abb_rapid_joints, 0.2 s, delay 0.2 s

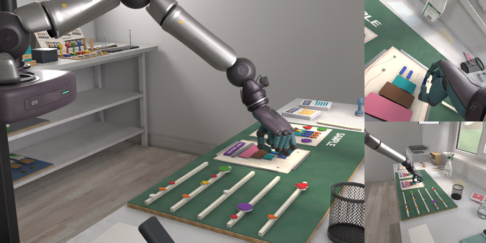R joints -49 73 -35 66 20 24 36, 657 287 785, -9 1 -100, 98 -17 -9, 11, tips 18 28 107, 18 64 109, 7 44 64, -10 41 58, -22 41 52. Torso joints 692. Camera 871 -883 1216, -36 89 -28, 93 37 -1
MoveAbsJ [-48.7,72.7,-35.1,66.5,19.9,24.2,36.3], vmax, fine, tool0;
g_MoveTo 11.4;
Set_thumb [17.5,27.6,107.1];
Set_index [17.7,63.9,108.8];
Set_middle [6.7,44.1,64.2];
Set_ring [-9.9,41.4,57.6];
Set_little [-21.8,41.4,52.5];
Set_torso [692.1];

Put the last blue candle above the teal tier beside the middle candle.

MoveAbsJ [-47.8,77.2,-34.9,59.8,20.3,26.5,38.1], vmax, fine, tool0;
g_MoveTo 0.0;
Set_thumb [17.1,31.2,104.9];
Set_index [18.7,57.7,105.8];
Set_middle [6.7,43.7,64.5];
Set_ring [-10.0,41.6,57.6];
Set_little [-21.3,41.0,52.7];
